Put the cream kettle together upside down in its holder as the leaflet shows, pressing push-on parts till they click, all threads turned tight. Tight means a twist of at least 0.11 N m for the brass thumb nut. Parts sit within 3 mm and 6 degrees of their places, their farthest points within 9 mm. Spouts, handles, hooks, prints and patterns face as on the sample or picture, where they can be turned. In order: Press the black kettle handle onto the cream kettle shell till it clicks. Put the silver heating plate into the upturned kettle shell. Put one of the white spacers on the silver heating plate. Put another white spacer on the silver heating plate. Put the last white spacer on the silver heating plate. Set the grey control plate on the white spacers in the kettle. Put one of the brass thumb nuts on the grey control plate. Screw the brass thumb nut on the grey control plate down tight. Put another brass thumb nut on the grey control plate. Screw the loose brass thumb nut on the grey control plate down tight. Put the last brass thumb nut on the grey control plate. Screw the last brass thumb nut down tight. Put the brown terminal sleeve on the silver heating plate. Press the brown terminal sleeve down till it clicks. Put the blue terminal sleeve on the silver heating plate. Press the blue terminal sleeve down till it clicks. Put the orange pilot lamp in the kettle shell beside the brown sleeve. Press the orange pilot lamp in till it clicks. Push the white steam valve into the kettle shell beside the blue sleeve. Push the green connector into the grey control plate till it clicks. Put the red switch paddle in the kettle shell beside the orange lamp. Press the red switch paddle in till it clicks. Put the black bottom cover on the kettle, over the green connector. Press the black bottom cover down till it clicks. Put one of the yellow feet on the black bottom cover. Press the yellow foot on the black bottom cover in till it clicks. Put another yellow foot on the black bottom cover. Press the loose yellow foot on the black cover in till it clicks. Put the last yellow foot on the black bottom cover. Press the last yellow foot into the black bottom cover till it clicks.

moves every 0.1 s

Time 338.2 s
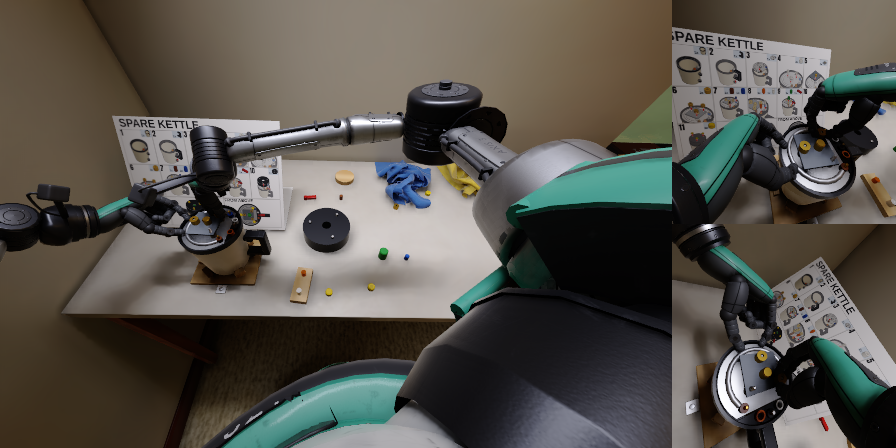C550 R434599338500600501430499571007t512536623i524557624m507559625r490543556l478541551e537542333 L415604333571570505506501400015t517475624i516433624m506456572r490459564l478460558e391567223 E468548

R500501500500510500500
R500500500500512500500
R499500500500512500500
R499500500500512500500t511523491i497490496m498486493
R500500500500496500500 L500500500500500500500
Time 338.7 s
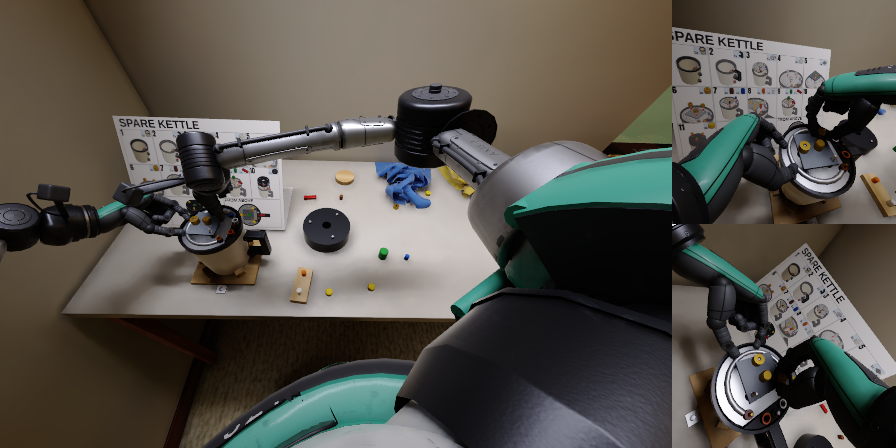C550 R434599338499600501444499583007t512536623i524557624m507560625r490543556l478541551e533543332 L415604333571570505506501400015t517475624i516433624m506456572r490459564l478460558e391567223 E468548

hold
Rt513523490
Li500497500
hold
Rt506513496i498495498m500493497 L499500500
Rt500501500i500499500m500499500 L499497500i499498501
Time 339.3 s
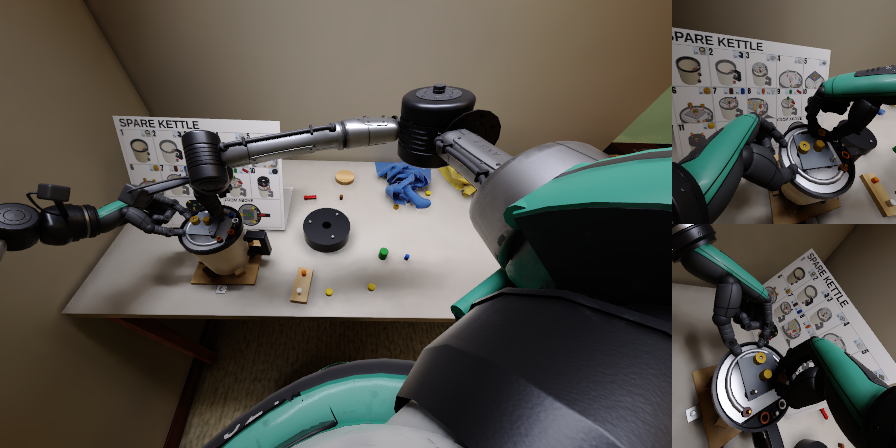C550 R435599338499600501438499578008t513535624i524557624m505559625r490543556l478541551e535543333 L415604333571570505506501400017t517475624i516431624m506456572r490459564l478460558e391567223 E468548

Rt500499500i500501500m500501500 L498494500
Rt501499500i500502500m500502500 L497491500
Rt501500500i500503500m500503500 L494489500t500502500i500498500m500500502r500500502l500500501
R500499500t501499499i500503500m500503500 L489488500t500502500
R500497500t501498499i500504500m500503500 L483489500m500500502
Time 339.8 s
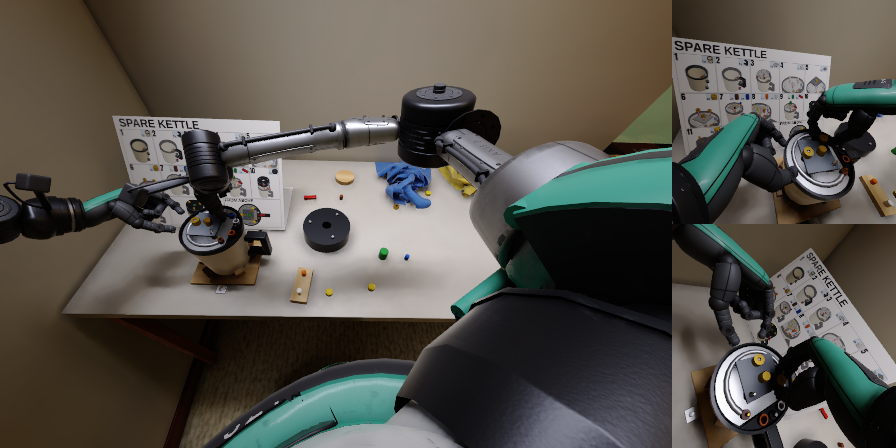C550 R435599338499600501438499578015t512531624i524560624m505562625r490543556l478541551e535543332 L412599332571570505506501400021t515478624i515428625m506457573r490459566l478460559e390565223 E468548

R499493500i500502500 L478491500r500501501l501501501
R499490499t501498500m500501500 L478493500
R499489499r500499501l500500501 L480495500
R495490497500499500500i500501500m501501500r500498503 L486497500
R488492494499497500500t501499501i500502501r500496504l501498505 L493499500
